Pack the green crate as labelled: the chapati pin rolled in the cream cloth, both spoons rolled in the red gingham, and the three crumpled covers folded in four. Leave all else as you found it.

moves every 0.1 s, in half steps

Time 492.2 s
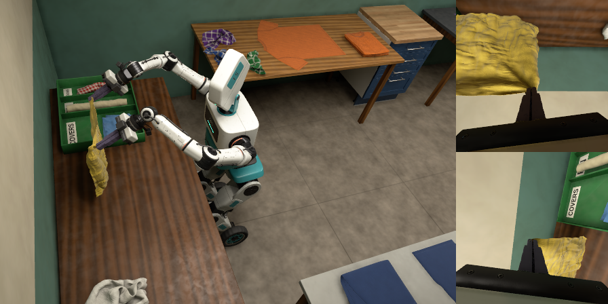C548 R370802582422556473553583519002e454791662 L396801508422556473540511409001e512792498

R495536497501500496500 L494538495494506494500
R512540505502500493500 L511542503500502492500
R519544509502500493500 L519542507503500491500e507504489
R524544509503500491500 L523544508503500491500e510504486
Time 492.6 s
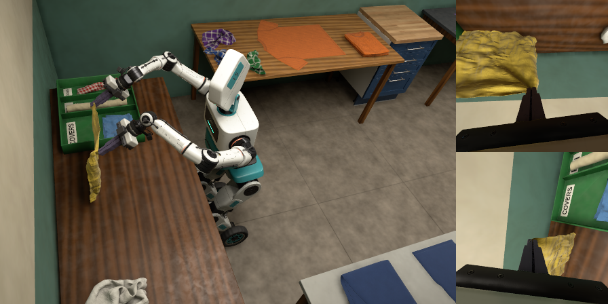C548 R372811582424560474556580520002e454793664 L398811508425561474539508408001e512795496

R535546512503500489500 L537544512503500491500e515506481
R549546516505500488500 L551548518505500488500e520504477
R557546522504500486500 L556546520504500486500
R559546522504500486500 L556546520504500486500
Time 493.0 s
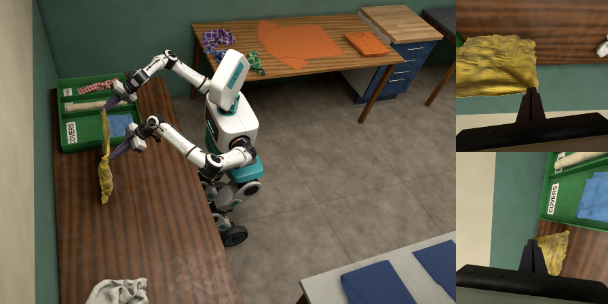C548 R383821586430567475563574522002e454795671 L409821512430568476539508408001e517796491

R556548520506500486500 L556548520504500486500
R556546518506500486500 L558546518504500486500
R558546520504500486500e507500523 L558546518506500486500
R556546520504500486500 L556548520506500486500
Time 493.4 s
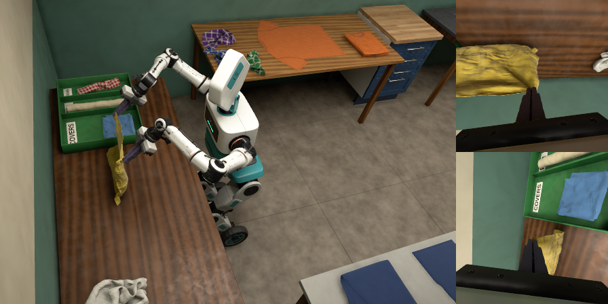C548 R396832591437574478570567525002e455796677 L422832516437575479540507409001e521798486

R556546520506500486500 L556546520504500486500e515502489
R556548520506500486500 L556546520504500486500e515500489
R558546520504500486500 L556546520504500486500
R559546522504500484500 L558548520504500484500
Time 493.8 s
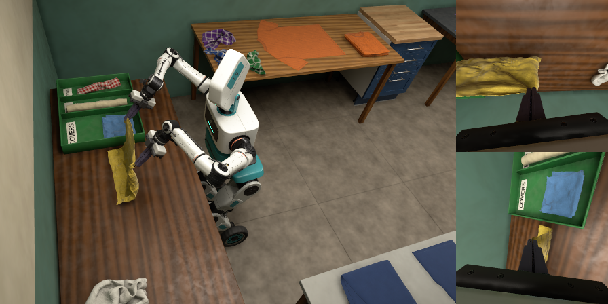C548 R409842595445581480576559527002e455798681 L435842521445581481541506409001e525799483

R556550520505500484500 L556550520505500484500
R556554520507500483500 L556552520507500483500
R558554520507500481500 L556554518505500482500
R558554520507500481500 L558554520505500482500e506508494
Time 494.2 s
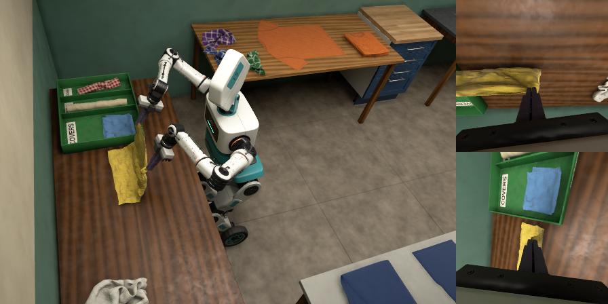C548 R422854600456588484583547529002e455801685 L448854526456588484542505409001e526802480

R556554520507500481500e500508508 L558556520507500481500e508508493
R558554520507500481500e500506506 L558554520507500481500
R558552520507500481500 L558554520505500482500
R557554522507500481500 L558554520505500482500
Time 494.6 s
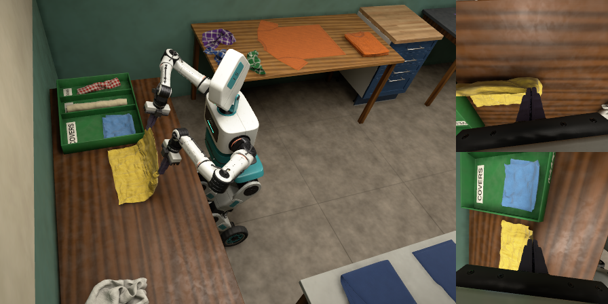C548 R435866604468594489589534531002e455803686 L461866530468594489542503409001e528805478

R557554522505500484500 L558554520507500481500
R558554520505500484500 L556552520507500481500
R558552520507500481500 L556552520505500484500
R556552520507500481500 L556552520505500484500
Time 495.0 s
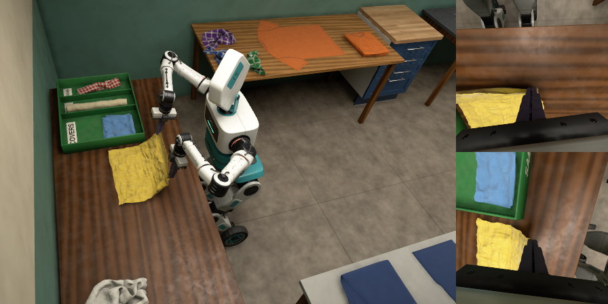C548 R448878609480598493592521533002e454808688 L474878535481598493543502410001e528809477

R551544518506500486500e497510503 L551546518505500484500
R546536515505500488500e498506501 L545536516504500486500
R544532514503500489500e498510501 L544532514503500489500
R543534516503500489500 L542534514503500489500
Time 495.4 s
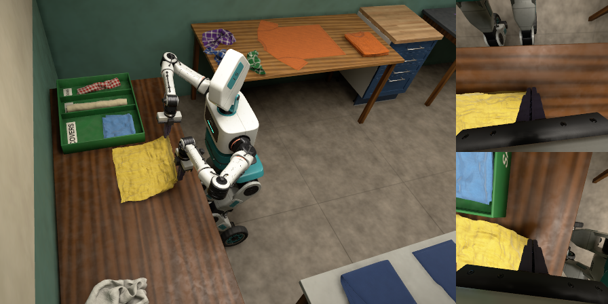C548 R458887612489599496594511533002e453810688 L484886538490599496543501410001e528813476

R542534514505500488500 L542534514505500488500
R542532514505500488500 L542532514505500488500e499508498
R542532514503500489500 L542532514503500489500
R538530516503500489500 L538530516503500491500
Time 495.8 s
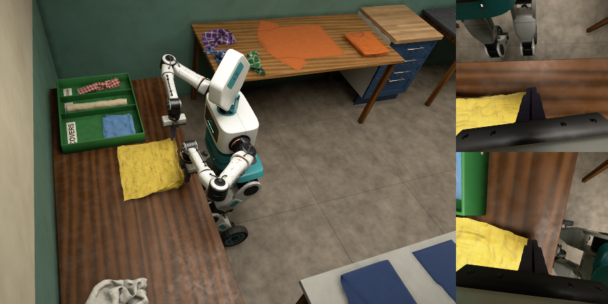C548 R467894615498600499594503533002e452814688 L493894541499600499543500410001e527815475

R524518509 L523520508
R509506501501500498500 L509506501501500498500
hold
hold
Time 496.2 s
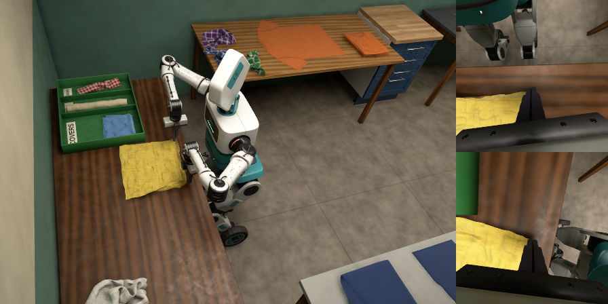C548 R469896616500600500594500533002e452815688 L495895542500600500543500410001e527817475

hold
hold
R501506502501500496500 L502508499501500496500
R503514503503500491500 L504514499502500493500
R503516503503500491500 L506516500501500491500
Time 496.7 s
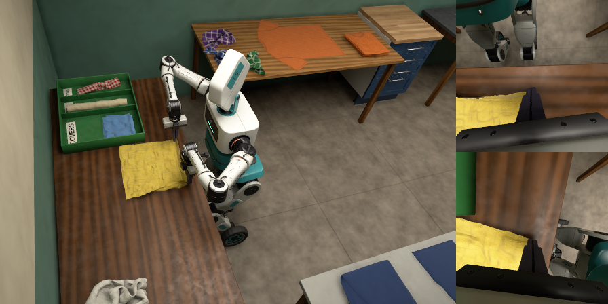C548 R470897616503600501594497533002e451816688 L496897542503600501543500410001e527818475

R504514505504500493512 L506514498501500491512
R509510508504500493500 L508510498504500493500
R511504509503500491524 L511504496504500493525
R516498512503500489500 L517500495501500491500
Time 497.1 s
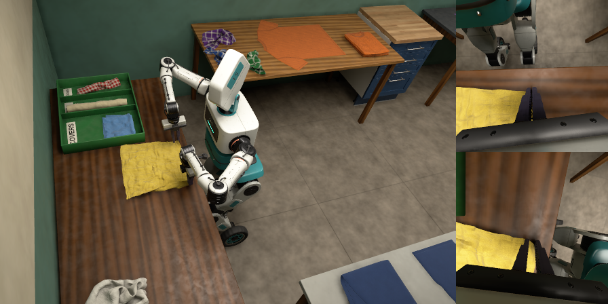C548 R471899618510599504594490533025e451818688 L498899542510599504543499410014e527820474

R517494514503500489500 L519494494502502493514
R505480509501500496500 L510478493501510498500
R494464500499500504504 L498464494501518502500
R489458497498500507500e509472503 L493458496501522504500
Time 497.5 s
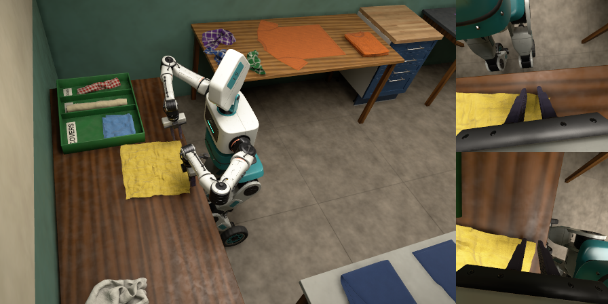C548 R473895620513599504594487533030e452817690 L500895540512599504536499407028e529819473

R486460496497500505500 L492460494501520504500
R491476497 L494476495501512504500
R498492499501500502500 L498494499501504502503
L500500500
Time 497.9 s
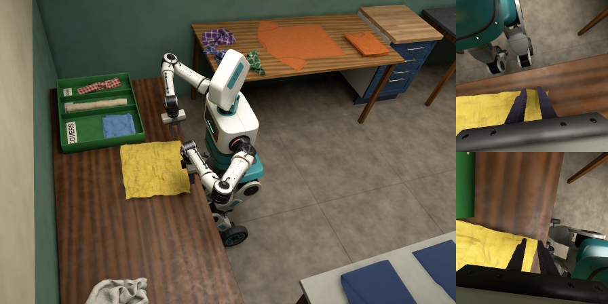C548 R471889619510599503594490533030e453814691 L499889539510599504527501404028e531817473

hold
hold
L500502500499500498503
hold
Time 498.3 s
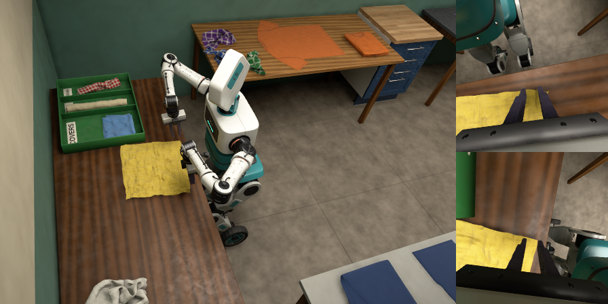C548 R471889619510599503594490533030e453813691 L499889539510599504527501404031e531817473

L500500500
hold
hold
R486496496 L484496496501516502500
R472492490 L470494492501530504500e491494505
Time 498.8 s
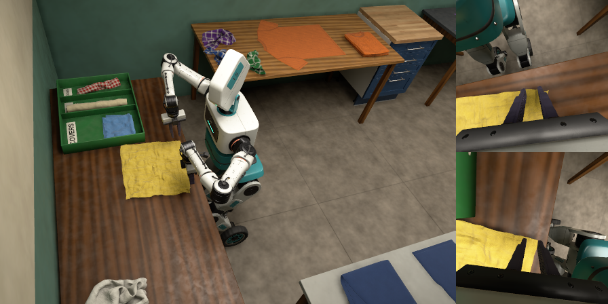C548 R470889619510599503594490533030e453813690 L497889539510599503522501402031e530817473

R467492487499500502500 L467492489501534502500
R469492487 L467492489501536502500
R469492488499500502500 L468492491501536504500
R467492489499500502503 L466492492501534504500
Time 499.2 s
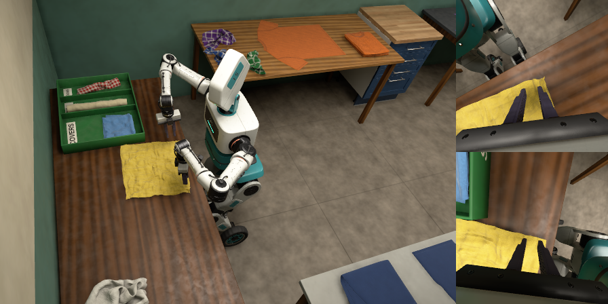C548 R463887616508600503594491533030e453813689 L490887537509600501495502400031e527816475

R467490487499500504500 L467492489501534502500
R469490487 L467492489501536502500
R469490488499500502500 L466492492501536504500
R469492488499500502500 L466492492501534504500
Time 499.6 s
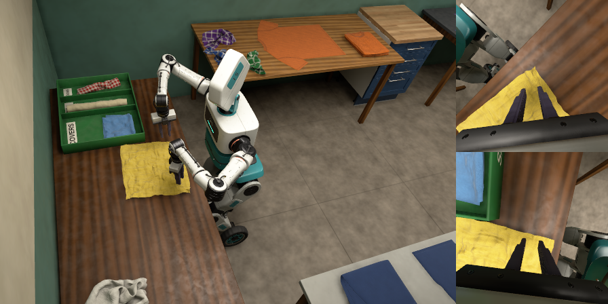C548 R455885613506600502594493533033e452813687 L483885535507600500468503405031e525817476

R469492487e498490488 L467492489501534504500e490492507
R469492487499500502500 L467492489501534504503e492494507
R467490489499500504500 L468490491501534504500
R467492489 L468492491501536502500
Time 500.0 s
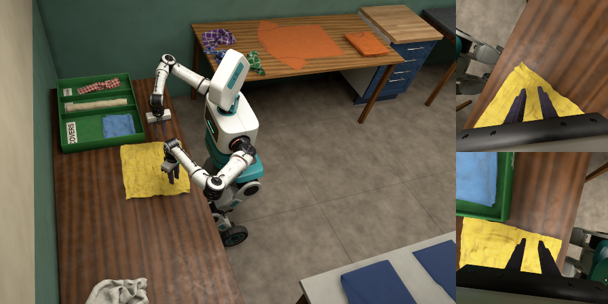C548 R448883610504600501594495533033e451811684 L475883533505600500444503417031e522817477

R469492487499500502500 L466492492501536502500
R469492487499500502503 L466492492501534504500
R469490488499500502500 L467492489499534504500
R469490488499500504500 L467492489499534504500
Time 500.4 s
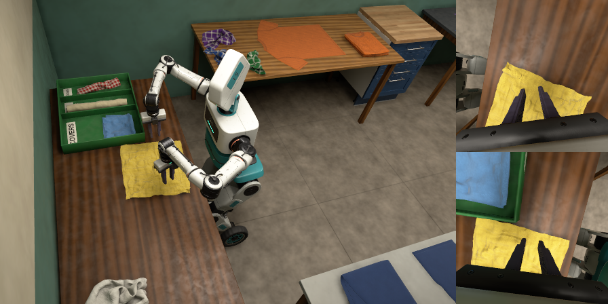C548 R441881608503600501594497533033e450811681 L468881530503600499424502436034e520817479

R467490489 L466492492501536504500
R467490487499500502500 L466492492501536502503
R469492487499500502500 L466492492501534502500e490496507
R471492488499500502500 L470492492501532504500e492496507
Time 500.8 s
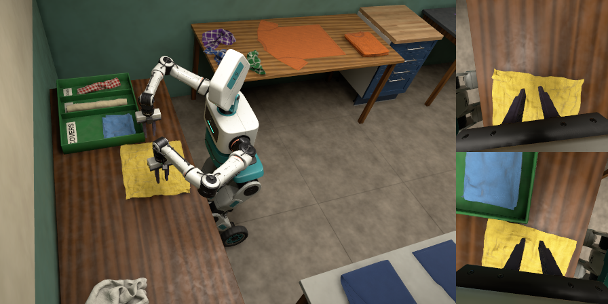C548 R434879605501600500594499533036e449811678 L460880529501600499409501459034e517817481

R483496493 L482496495501520502500e497498503
hold
hold
hold
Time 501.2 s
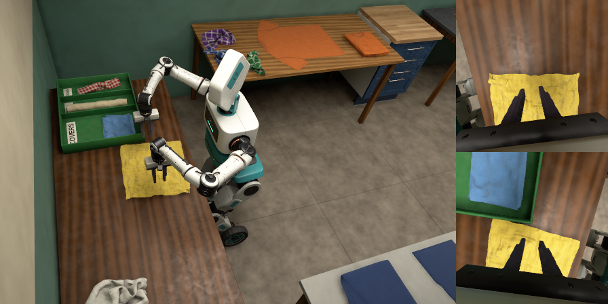C548 R432878604501600500594499533036e449811677 L458879528500600500406500467037e516817481

hold
hold
R504524505500504500500 L497522497500504500500
R509546508500508500500e499512509 L495544491500508500500
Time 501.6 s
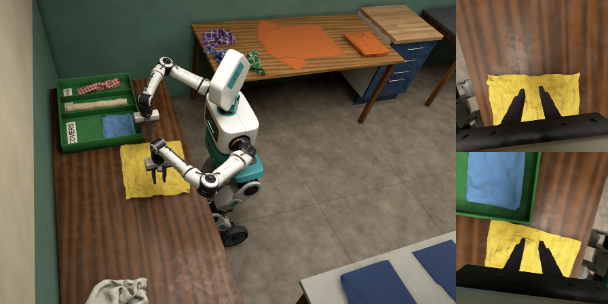C548 R433882605501600500595500531036e449812678 L457882528500600500405500469037e516818481

R511556507500508500500 L495554489500508500500
R511554507501508502500 L493552492501508502500
R511554507500508500500 L493552492500508500500
R509554508500506500500 L495552491500508500500
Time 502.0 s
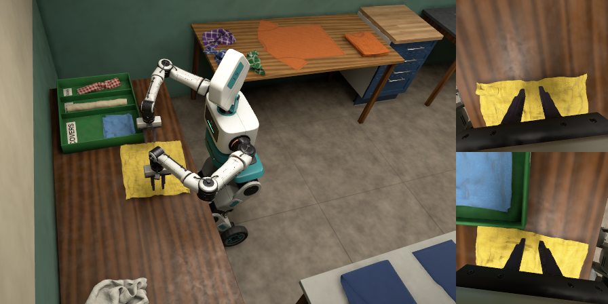C548 R435894606500600500597500525036e448816679 L456894525500600500403500475037e516824480

R506548505500504500500 L496546495
R502536501 L499536498
R500524500 L500524500
R500516500 L500514500
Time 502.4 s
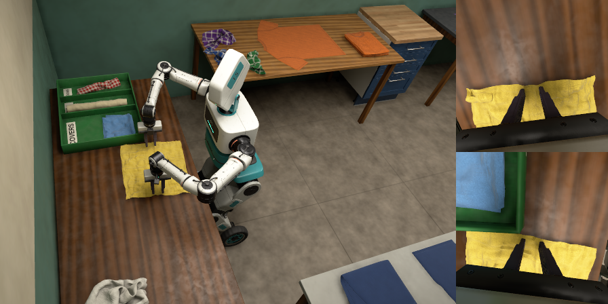C548 R435901607500600500597500524036e447820679 L456901525500600500403500476037e516828480

R500510500 L500512500
R500508500 L501510502
R500506500e501494496 L500506500
Re502494499 L500502500500500500497e498494499
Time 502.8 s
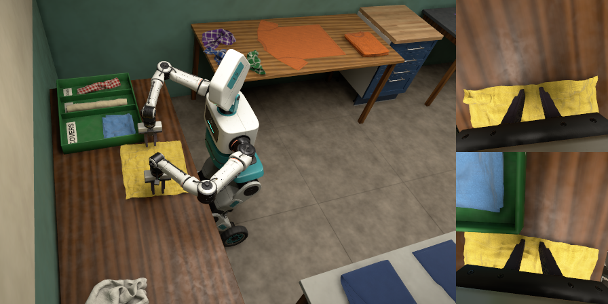C548 R435902607500600500597500524035e447820679 L456903525500600500403500476037e516829480

L500502500500500500496
L500502500500500500508
L500502500
L500502500500500500503
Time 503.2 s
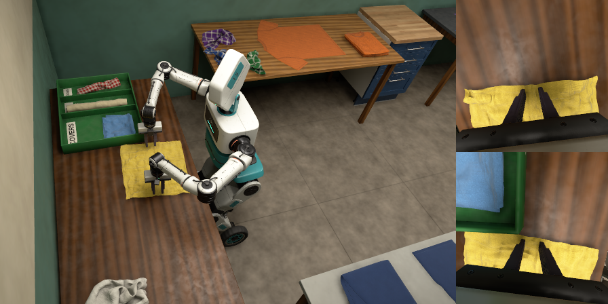C548 R435902607500600500597500524035e447820679 L456903525500600500403500476033e516828480

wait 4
R500504500500500500494 L500502500500500500494
hold
hold
hold
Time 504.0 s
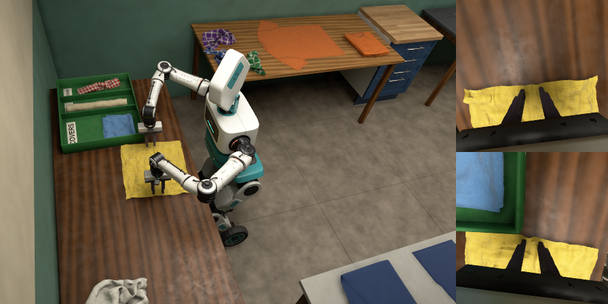C548 R435902607499600500597501524030e447820679 L456903525500600499403500476030e516828480

hold
hold
R500504500499500498496 L498502501500500500496
hold
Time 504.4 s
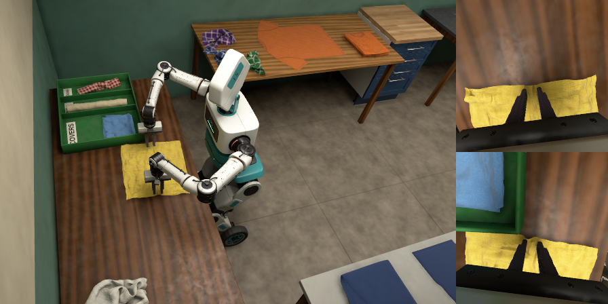C548 R435902607500600500597500524026e447820679 L456903525500600499403500476026e515828480

hold
hold
R500504500500500500496 L500502500500500500495
hold
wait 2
